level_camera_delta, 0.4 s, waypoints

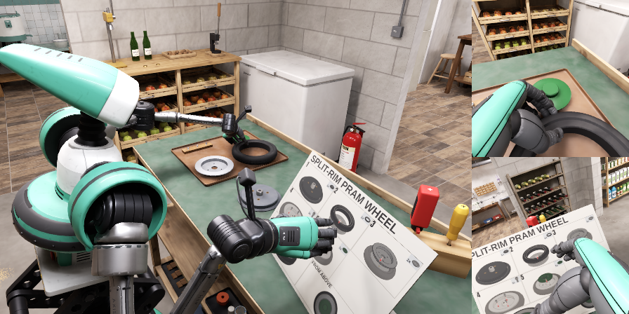R 138 465 554, 23 56 80, 97 -9 -22, 96, tips 15 -12 123, 21 106 124, 4 106 125, -13 107 122, -28 104 102. L 37 667 1357, 52 81 27, 47 -1 -88, 23, tips 16 -26 124, 21 -62 125, 4 -65 125, -13 -61 122, -28 -87 110. Base. Camera 1523, 0 48 88, 100 0 0

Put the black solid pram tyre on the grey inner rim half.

R500500500 L500484500500500500485t503461483i499521491m501511496r500506498l500501500 B500500500
